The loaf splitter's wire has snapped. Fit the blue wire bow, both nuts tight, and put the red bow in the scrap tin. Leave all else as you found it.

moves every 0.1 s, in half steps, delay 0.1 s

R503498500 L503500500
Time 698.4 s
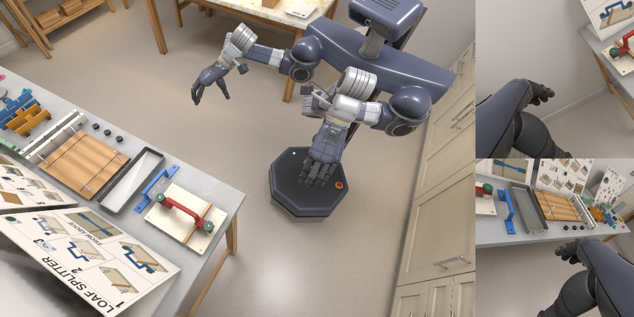C557 R476662418497600494403496474096t515488623i521606624m504606625r487607622l472604602e497656492 L549649338494600500542502591096t515512623i521394624m504394625r487393622l472396602e569658408

R503496500 L503496500
R503488500e500490500 L503488500e500490500
R503476500e500478500 L504478499e500478500
R503466500e500468500 L506468501e500470500
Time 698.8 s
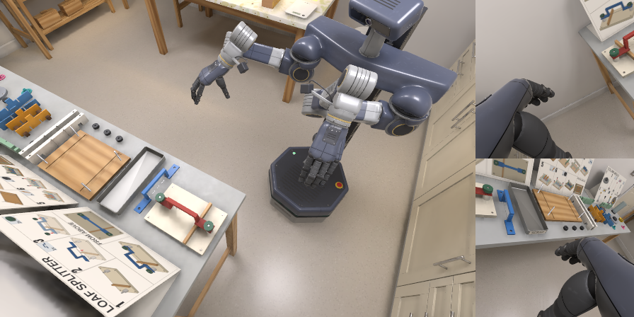C557 R475659418497600494403496474096t515488623i521606624m504606625r487607622l472604602e497653492 L549646338494600500542502591096t515512623i521394624m504394625r487393622l472396602e569656408

R504458499e500464497 L504460502e499462498
R504450499e499458496 L503452500e501456494
R503454500e499462496 L503456500e499458496
R503462500e499464498 L503460500e499462498
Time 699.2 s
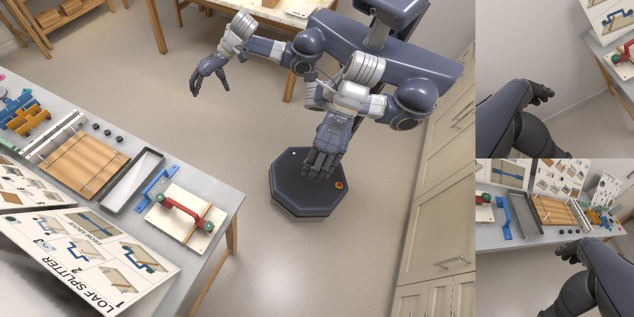C557 R476650418497600494403496474096t515488623i521606624m504606625r487607622l472604602e497644491 L549637339494600500542502591096t515512623i521394624m504394625r487393622l472396602e570646407

R503460500e500460500 L503458500e500460500
R503460500e500462500 L503460500e500462500
R504460499e499462498 L503462500e499462498
R504458499e499460498 L504458499e499460498
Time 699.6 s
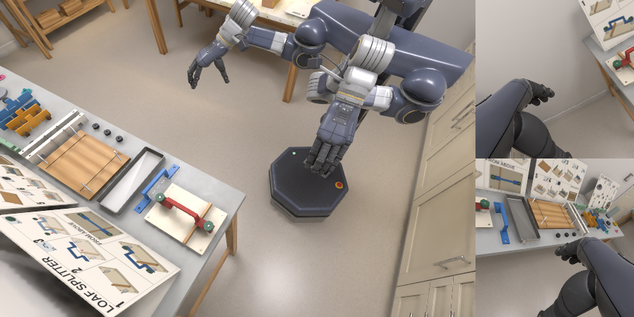C557 R476640418497600494403496474096t515488623i521606624m504606625r487607622l472604602e497636491 L549627339494600500542502591096t515512623i521394624m504394625r487393622l472396602e570638407

R503456500e500458500 L504456499e499458498
R503456500e500458500 L503456500e500458500
R504456502e500460500 L503458500e500458500
R503456500e499460498 L503458500e500460500
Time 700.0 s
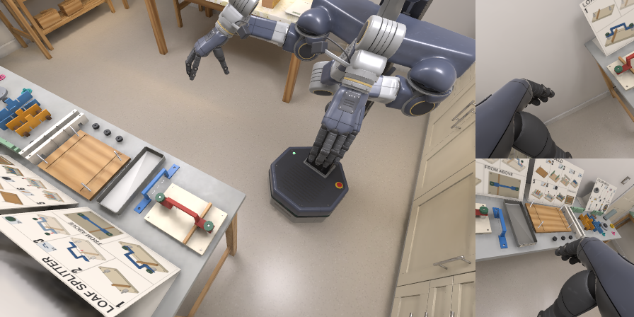C557 R476631418497600494403496474096t515488623i521606624m504606625r487607622l472604602e497626491 L549618338494600500542502591096t515512623i521394624m504394625r487393622l472396602e570628407

R503456500e499458498 L504458499e499460498
R504456499e500458500 L506456501e499458498
R504454499e500456500 L506454501e500456500
R503454500e499458498 L503456500e500456500
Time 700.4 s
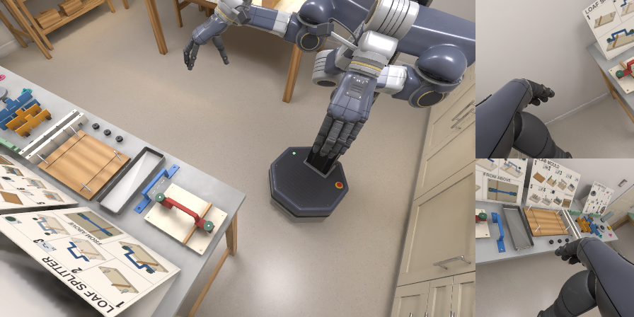C557 R476622418497600494403496474096t515488623i521606624m504606625r487607622l472604602e497616491 L549609338494600500542502591096t515512623i521394624m504394625r487393622l472396602e569618407

R503456500e499460498 L503456500e500458500
R503456500e500458500 L503458500e499458498
R504458499e500458500 L503458500e500460500
R506464501e500464500 L504464499e500464500
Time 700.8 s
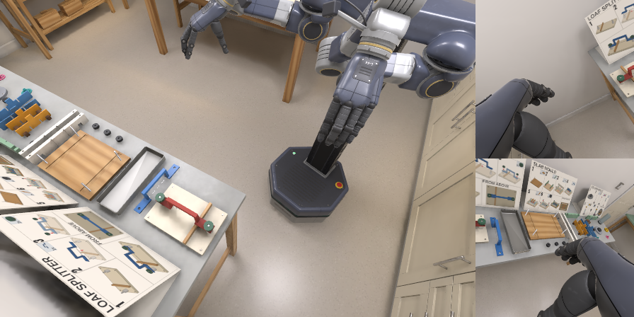C557 R475612418497600494403496474096t515488623i521606624m504606625r487607622l472604602e497607491 L549599338494600500542502591096t515512623i521394624m504394625r487393622l472396602e569609407

R504472502e500472503 L506474501e500472503
R503482500e500482503 L504484502
L503494500
hold
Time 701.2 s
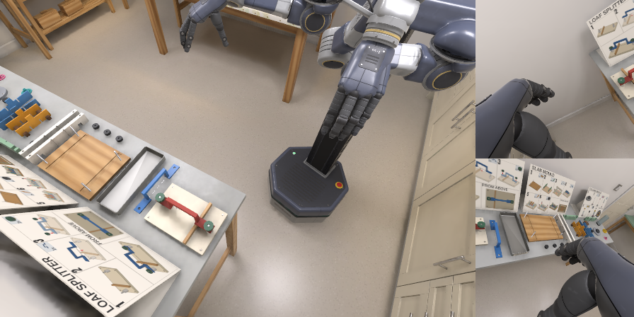C557 R476609418497600494403496474096t515488623i521606624m504606625r487607622l472604602e497603492 L549596339494600500542502591096t515512623i521394624m504394625r487393622l472396602e569605408

hold
hold
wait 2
Lr500504501
Li501500500m501500500r500524499l501512505
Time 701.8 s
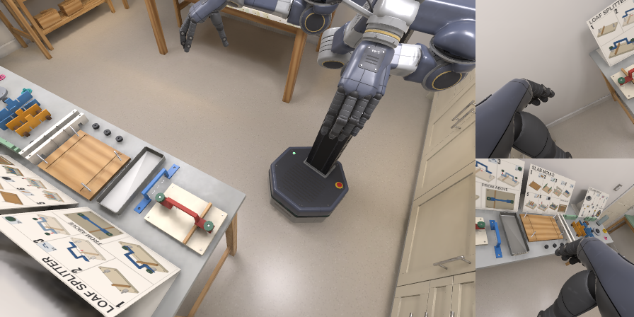C557 R476609418497600494403496474096t515488623i521606624m504606625r487607622l472604602e497603492 L549596338494600500542502591096t515512623i521394624m504394625r487393622l472396602e569605408

Li502500500m502500500r501557481l504543504
Li502500500r502559455l507562480
Lr503536450l505548456
Lr501510468l502520458
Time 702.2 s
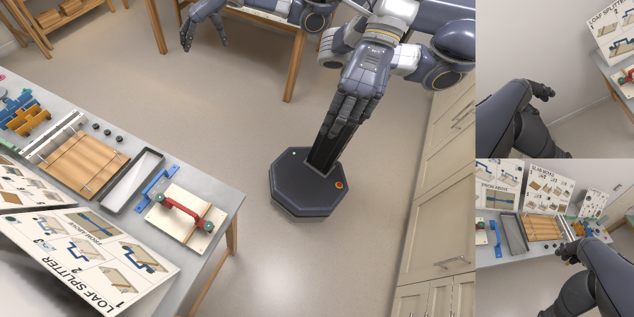C557 R475609418497600494403496474096t515488623i521606624m504606625r487607622l472604602e497603492 L549596338494600500542502591096t515512623i523395624m506394625r489457589l478453595e569605408

Lr501501489l500501477
Ll500499493
Lr500499496l501500497
Rr500497501
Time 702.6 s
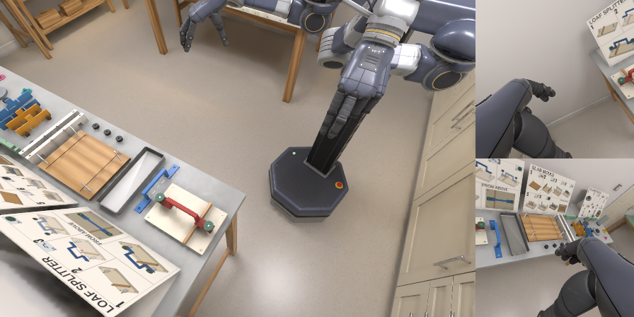C557 R476609418497600494403496474096t515488623i521606624m504606625r487607622l472604602e497603492 L549596338494600500542502591096t515512623i523394624m506394625r490461569l478461561e569605408

Ri501500500m501500500r500476499l501488505
Ri502500500m502500500r501442481l505457504
Ri502500500r502441455l507438480
Rr503464451l505451456
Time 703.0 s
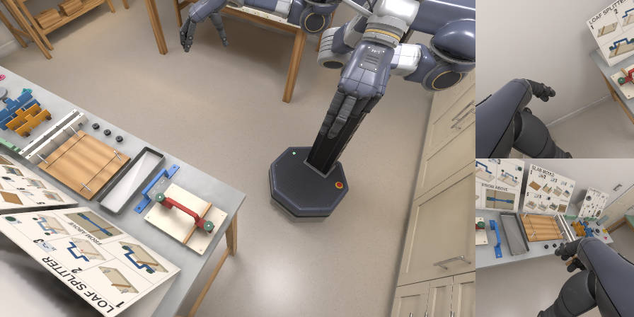C557 R476608418497600494403496474096t515488623i523605624m505606625r488561612l475573609e497603492 L549596338494600500542502591096t515512623i523394624m506394625r490460566l479461560e569605408

Rl503480459
hold
Rl500501492
Rr500500498l500501497
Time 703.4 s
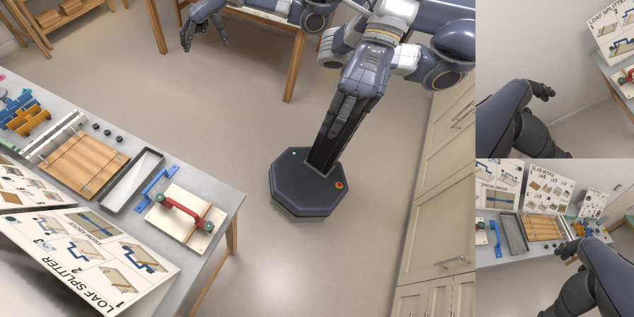C557 R476608418497600494403496474096t515488623i523606624m506606625r490539570l479538563e497602492 L549596338494600500542502591096t515512623i523394624m506394625r490460566l479461560e569605408

Rr500500498l500501497 L503496500
Rr500501496 L500494497498500504500
Rr500500498l500500499 L499490493498500507500e498504491
Rr500500498 L498484491497500510500e498504484
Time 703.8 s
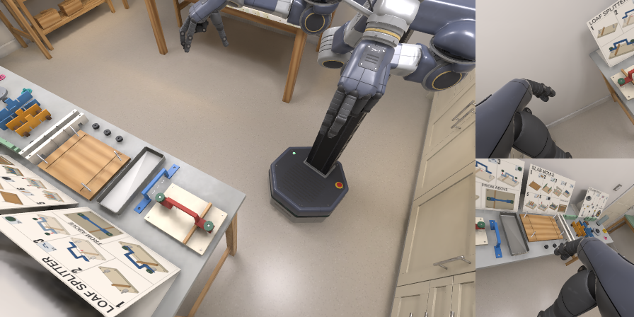C557 R476608418497600494403496474096t515488623i523606624m506606625r490540567l479540560e497602492 L549595338492600500542504591096t515512623i523394624m506394625r490460566l479461560e569605407

Rr500500499 L495480491496502511500e497504477
L493474488494502515500e497504474
L492470486492502516500e498504471
L490464487492504519500e498504468
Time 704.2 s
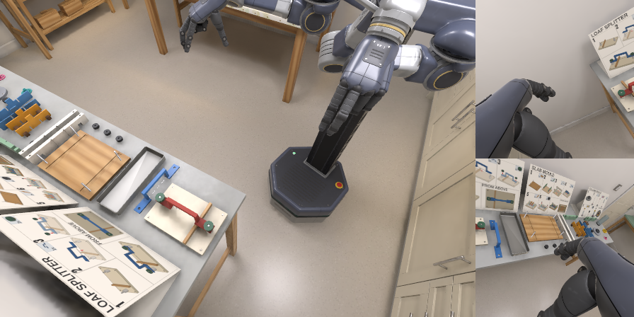C557 R476609418497600494403496474096t515488623i523606624m506606625r490540566l478539560e497603492 L546590335483598496542511590096t515512623i523394624m506394625r490460566l479461560e569606401

L489460486491504520500e499500470
L489456486489506521500e500504467
L489450489489508524500e501504456
L488448491489508524500e502510450
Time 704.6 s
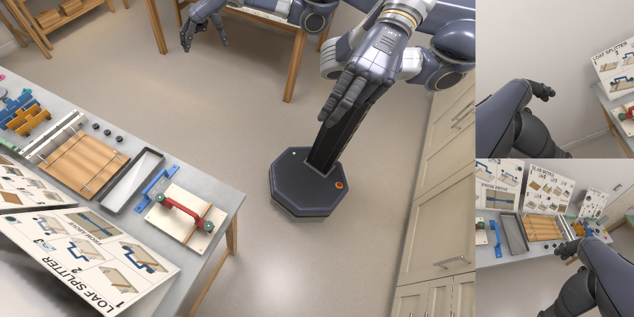C557 R476608418497600494403496474096t515488623i523606624m506606625r490540566l478539560e497603492 L542580332468594490543524587096t515512623i523394624m506394625r490460566l479461560e569606394

L488446494487510523500e504506451
L488446497486512524500e506508452
L487446503485514522500e509508444
L487446510486516521500e511506446
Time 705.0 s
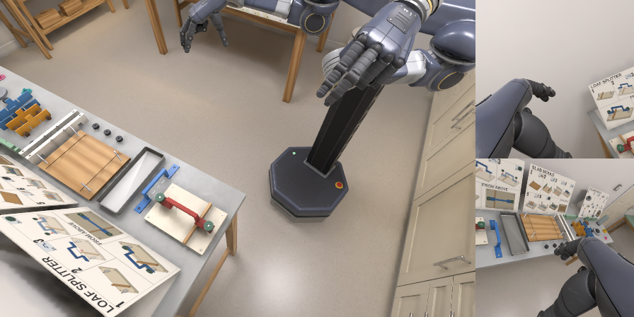C557 R475608418497600494403496474096t515488623i523606624m506606625r490540566l478539560e497602492 L538568331451586484544541580096t515512623i523394624m506394625r490460566l479461560e570607382

L487450516486518518500e516508439
L488454520485520517500e519510437
L487464526486522514500e521510440
L486472534487526510500e526506439
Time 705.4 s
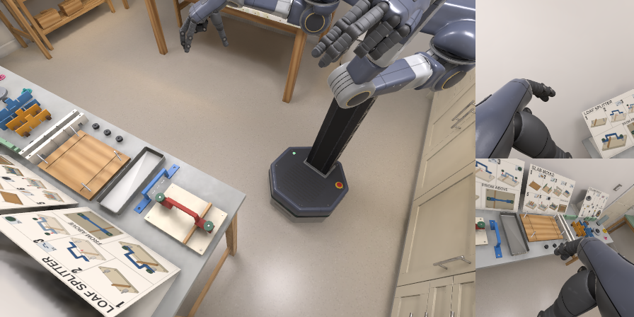C557 R476608418497600494403496474096t515488623i523606624m506606625r490540566l478539560e497602492 L533557335438577482549555568096t515512623i523394624m506394625r490460566l479461560e574609369

L487482538489528506500e528510439
L488494540491528502500e533508438
L489508541495528497500e539508436
L491522540497528492500e543508438
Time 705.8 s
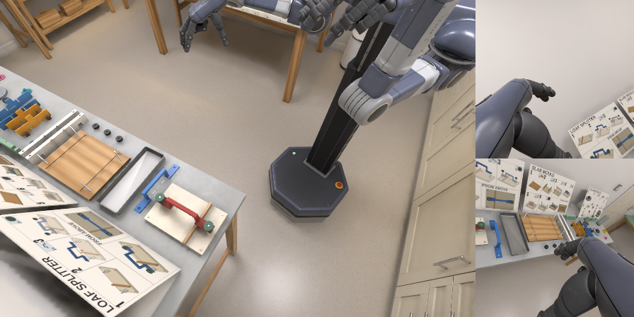C557 R476608418497600494403496474096t515488623i523606624m506606625r490540566l478539560e497602492 L529555344434574489560561552096t515512623i523394624m506394625r490460566l479461560e581610355

L494538535501528489500e550514435
L499558524505526483500e559518433
L506582508508520478500e571526431
L515606483513512474500e585538430
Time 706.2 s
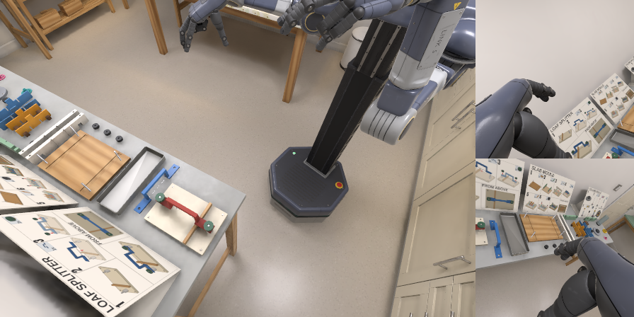C557 R475609418497600494403496474096t515488623i523606624m506606625r490540566l478539560e497603492 L528566351441581502575553539096t515512623i523394624m506394625r490460566l479461560e594613340

L524622456516504475500e602548432
L533628433518494478500e612560442
L545630421519486482500e610564459
L553628422519484485500e611568473
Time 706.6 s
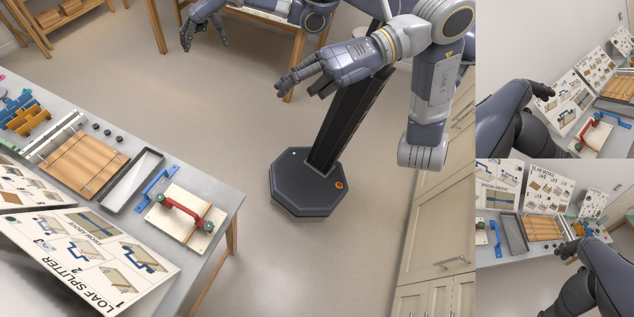C557 R476608418497600494403496474096t515488623i523606624m506606625r490540566l478539560e497602492 L534593340457589512583534545096t515512623i523394624m506394625r490460566l479461560e617625328

L561624429520482487500e611566486
L564618439523482490500e607562500
L567610452522482493500e601560512
L568602467523482494500e596554521
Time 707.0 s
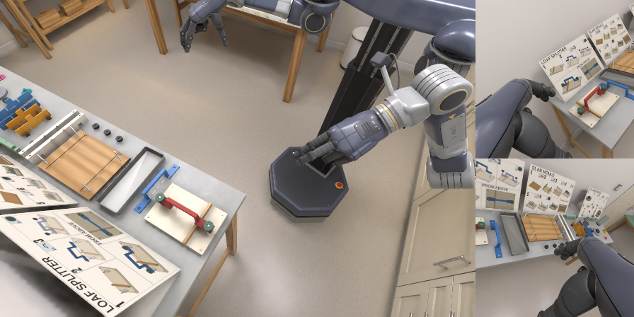C557 R476608418497600494403496474096t515488623i523606624m506606625r490540566l478539560e497602492 L547621326463590521578518560096t515512623i523394624m506394625r490460566l479461560e642640327

L567594478523484497500e589550529
L563584489524486499500e581548535
L557574498524486501500e572544540
L551562503524486504500e565540543
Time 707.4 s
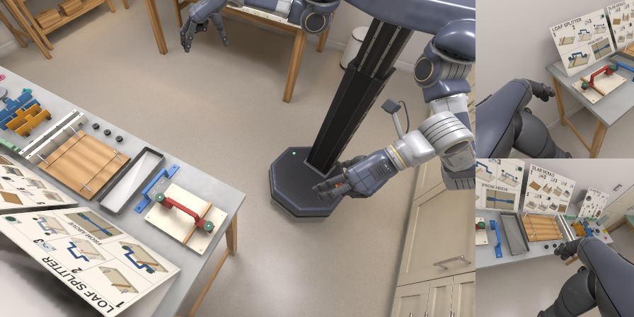C557 R476608418497600494403496474096t515488623i523606624m506606625r490540566l478539560e497603492 L561641322461586533570504572096t515512623i523394624m506394625r490460566l479461560e661651335

L546552510524486504500e555534543
L541544511522486505500e549530543
L537538511521486507500e543526542
L533530510519486505500e535520538
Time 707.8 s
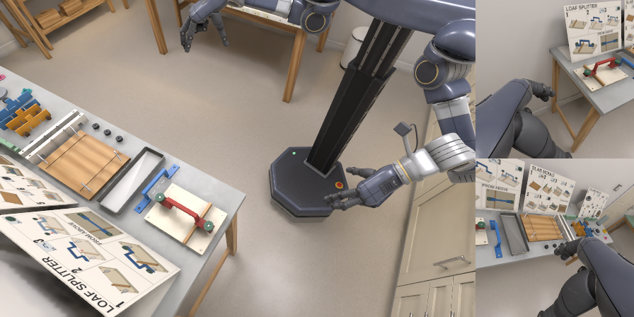C557 R476608418497600494403496474096t515488623i523606624m506606625r490540566l478539560e497603492 L570652324453577543561494579096t515512623i523394624m506394625r490460566l479461560e672659345

L530522509517488505500e529514533
L526518507514488504500e526512530
L522514508512488503500e521510527
L519512508512490503500e517506522
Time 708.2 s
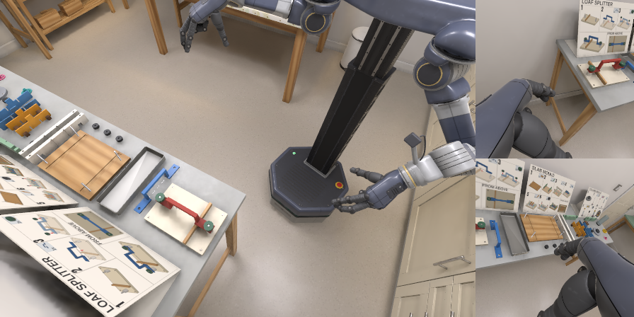C557 R476608418497600494403496474096t515488623i523606624m506606625r490540566l478539560e497602492 L576657325445570547553486583096t515512623i523394624m506394625r490460566l479461560e678662353

L517508505510492503500e515506519
L514506504507494502500e511504514
L511504504506496501500e507502509
L507502502503496500500e504502505
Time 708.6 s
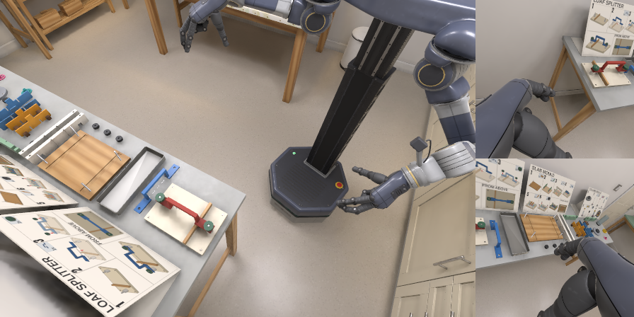C557 R476608418497600494403496474096t515488623i523606624m506606625r490540566l478539560e497602492 L579659326441565548549481585096t515512623i523394624m506394625r490460566l479461560e681663356

L504500502501498502500e501500502
L501500502
hold
hold
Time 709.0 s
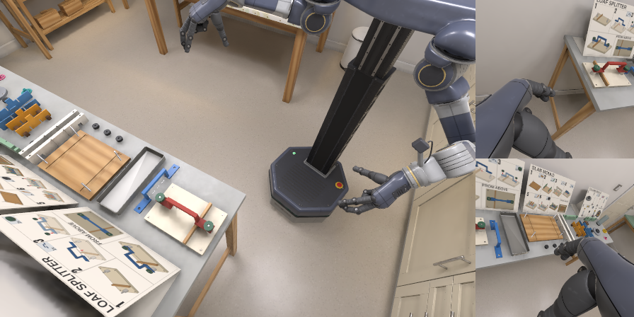C557 R476608418497600494403496474096t515488623i523606624m506606625r490540566l478539560e497603492 L579659327440564548548480586096t515512623i523394624m506394625r490460566l479461560e682663357

hold
hold
L502498503
hold
L504498502
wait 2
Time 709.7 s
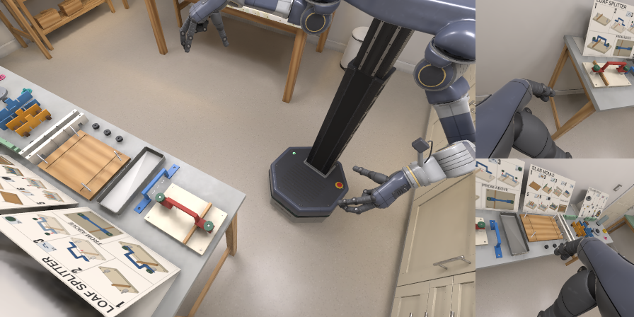C557 R476608418497600494403496474096t515488623i523606624m506606625r490540566l478539560e497603492 L579659327440564548548480586096t515512623i523394624m506394625r490460566l479461560e682663357

hold
R507510499495498497500t500507501i500489501m500492500e503502510 Lt500493501i500511501m500508500
R513524497489498493500t500512501i500485501m500488500e507508525 Lt500488501i500515501m500512500
R519542495486496488500t500512501i501487500m500488500e511514537 Lt500488501i501513500m500512500
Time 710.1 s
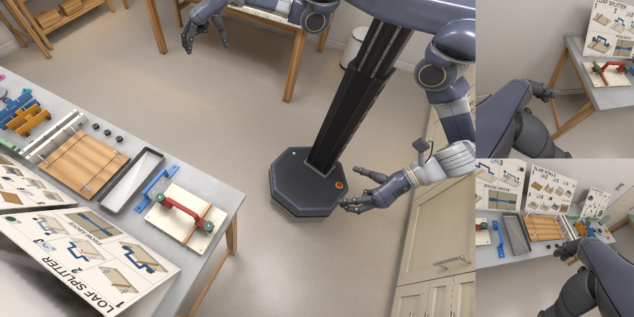C557 R478612416501599489404498473083t515497624i523592625m506597625r490540566l478539560e498603495 L579659327440564548548480586083t515503624i523407625m506403625r490460566l479461560e682663357

R525556490479492483500t500512500i501489500m500488500e511538537 Lt500488500i501511500m500512500
R528564488477492480500t500513500i500488500m500488500e508566529 Lt500487500i500512500m500512500
R530568486475492479500t500513500i500488500m500488500e510584523 Lt500487500i500512500m500512500
R530568486473492478500t500512500i500494500m500488500 Lt500488500i500506500m500512500
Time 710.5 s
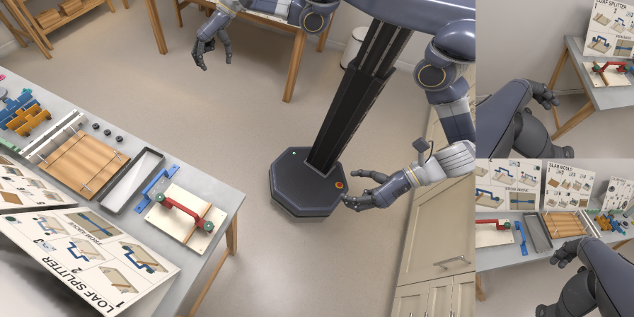C557 R483625413515596475406506468056t515510624i524580625m506584625r490540566l478539560e500616502 L579659327440564548548480586056t515489624i524420625m506417625r490460566l479461560e682663357

R530570486473492478500t500509500i500495500m501495500 Lt500491500i500505500m500505500
R533570487474492480500t500503500m501495500 Lt500497500m500505500
R533570487474492480500t500502500i500497500m500497500e543608506 Lt500498500i500503500
R532570485475492479500t501511498i499494499m500492498r500500499l500500499e552610502 Lt501489498i499506499m500507498r500500499l500500499
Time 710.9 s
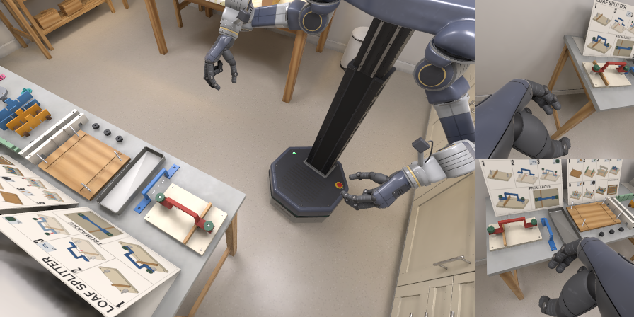C557 R491640409532585457409513460042t515518624i524575625m507576625r490540566l478539560e508640505 L579659327440564548548480586043t515482624i524425625m506424625r490460566l479461560e682663357

R532570485475492479500t500501500i500499500m500499500r500501500l501500500e561602500 Lt500499500i500501500m500501500r500501500
R530568486477492480500i500501500r500500501e568590502 Li500499500
R528560488478494482500r500500501 Lr500500501
R523546490482496486500 Ll500500501
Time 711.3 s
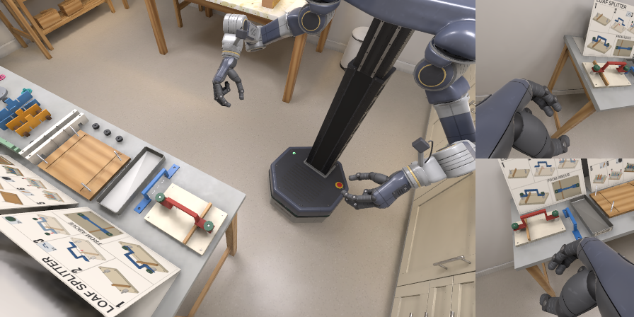C557 R498655405546569445414519452039t515520624i524574625m507574625r490540566l479539560e522660505 L579659327440564548548480586040t515480624i524426625m506426625r490460566l479461559e682663357

R515532493488496491500
R507516499
hold
R501498502
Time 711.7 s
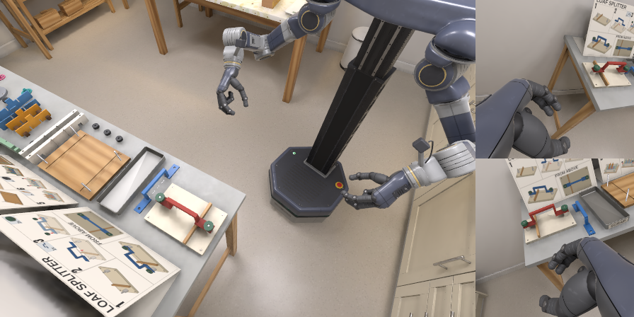C557 R500659404550565442416520449040t515519624i524574625m507575625r490540566l479539560e528666504 L579659327440564548548480586040t515481624i524426625m506426625r490460567l478461560e682663357

hold
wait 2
R502498503
hold
hold
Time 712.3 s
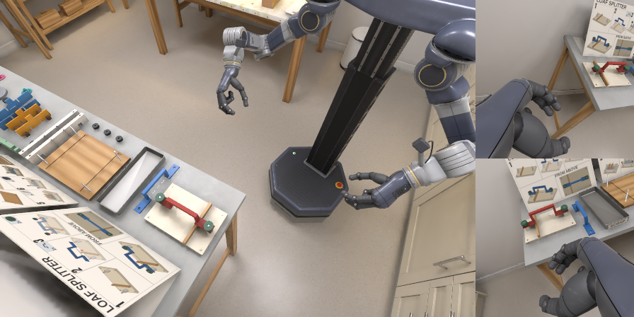C557 R500659404550565442416520449040t515519624i524574625m507575625r490540566l479539560e528666504 L579659327440564548548480586040t515481624i524426625m506426625r490460567l478461560e682663357

hold
B501498501
B506492504
R500500503 B512484508
B518476512
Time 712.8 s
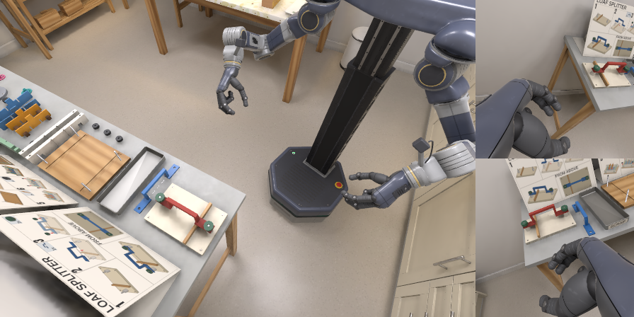C557 R498658403550565443416519449040t515519624i524574625m507575625r490540566l479539560e523666503 L579659327440564548547480586040t515481624i524426625m506426625r490460567l478461560e678663358

B524468515
B529461518
B533456521
B536452524
